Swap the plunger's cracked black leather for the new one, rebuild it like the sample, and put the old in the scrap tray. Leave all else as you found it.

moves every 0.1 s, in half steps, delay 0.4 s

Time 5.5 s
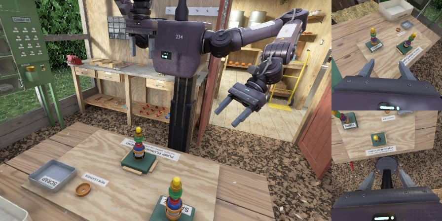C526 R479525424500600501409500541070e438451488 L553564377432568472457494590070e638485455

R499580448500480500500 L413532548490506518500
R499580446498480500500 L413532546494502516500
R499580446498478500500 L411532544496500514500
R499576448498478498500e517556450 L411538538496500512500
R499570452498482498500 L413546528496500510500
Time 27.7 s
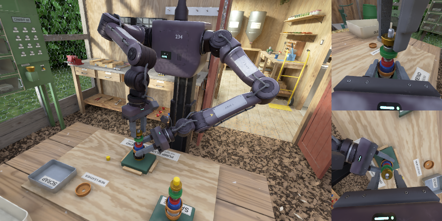C526 R479591389500600500429500430040e444499451 L476610388410535472470499595048e604549413

hold
hold
hold
hold
R500498504500454500500e508484500
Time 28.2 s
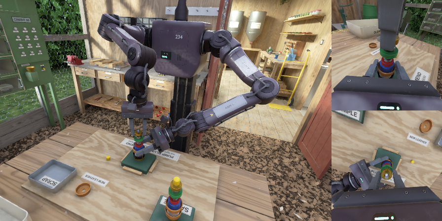C526 R479591389500600500400500496030e444500450 L476610388410535472470499595048e604549413

R500498504500408500500
R500498504500392500500
R502498504500390500500e518470500
R502498504500390500500
R502498504500390500500
R502498504500390500500
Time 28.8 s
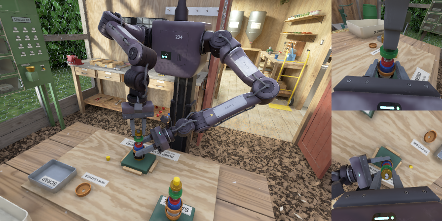C526 R479591389500600500407500464029e445497451 L476610388410535472470499595048e604549413

R502498504500392500500e508488502
R502498504500392500500e500500500
R502498504500390500500e500502500
R502498506500390500500e500500500
R502498506500390500500e500500500
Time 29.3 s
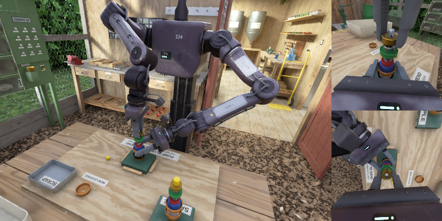C526 R479591389500600500485500401029e449489451 L476610388410535472470499595048e604549413

R502498506500390500500e498502500
R502498506500392500500e500502500
R502498506500392500500e502502498
R502498506500390500500e502502498
R502498506502390500500e502504498
